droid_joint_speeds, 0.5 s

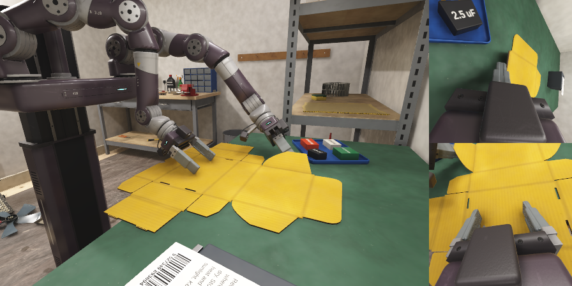R joints -41 64 18 102 37 -58 3, 487 28 881, 82 2 -57, 3 -100 0, 94. L joints 7 85 3 54 -78 -33 96, 716 154 887, 66 -46 -59, -2 -80 60, 0. Torso joints 803. Base. Camera 796 -506 1126, -43 85 -29, 90 44 -2

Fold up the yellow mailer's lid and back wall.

[-0.01, 0.00, 0.00, 0.00, 0.01, 0.00, 0.00, 0.00, 0.00, -0.34, 0.00, 0.36, -0.19, -0.15, 0.38, 1.00, 0.000, 0.000, 0.000, 0.000]
